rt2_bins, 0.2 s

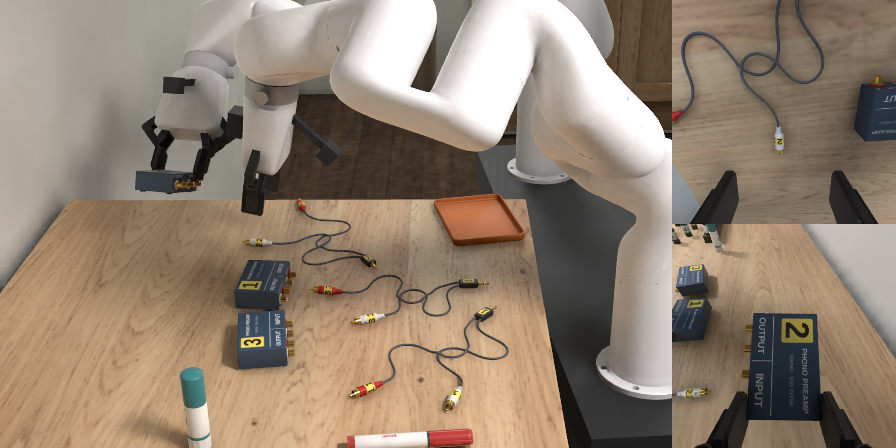R 680 -45 110, 23 73 -65, 96 -28 2, 59. L 554 44 96, 16 -4 -99, 25 97 0, 74. Camera 456 1450 718, -1 -90 -44, -100 3 -4

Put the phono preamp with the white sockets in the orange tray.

0 128 128 128 128 128 128 117 126 150 153 127 128 129 1
